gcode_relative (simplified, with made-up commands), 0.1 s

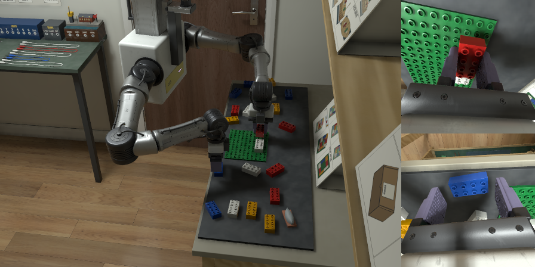R 412 -410 59, 0 0 -100, -30 95 0, 77. L 520 -167 64, 0 0 -100, 99 15 0, 30. Base. Camera 829 -1657 1119, -29 76 -58, 94 33 -3

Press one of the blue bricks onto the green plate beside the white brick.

T2 G91 G1 X0.0 Y0.0 Z0.0 A0.0 B0.0 C0.3 S21.3
